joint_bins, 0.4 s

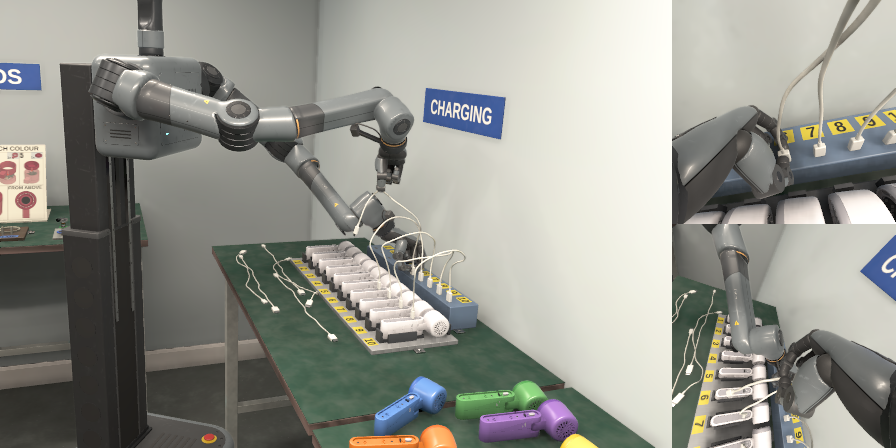R joints 73 14 -39 49 85 -83 -50, 655 44 311, -8 -3 -100, -2 100 -3, 0, tips 18 39 108, 24 51 109, 6 45 64, -14 43 56. L joints 50 27 -75 53 18 -46 124, 740 163 71, 28 -30 -91, -69 -72 2, 0, tips 17 -34 107, 24 -53 109, 6 -45 63, -14 -43 57. Torso joints 794. Base. Camera 894 -1477 627, -22 94 -25, 97 24 5

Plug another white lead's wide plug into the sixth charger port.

127 129 128 131 128 128 130 0 128 128 128 128 128 128 128 128 128 128 128 128 122 155 131 170 126 114 132 12 128 134 129 129 122 129 128 128 128 128 128 128 128 128 128 128
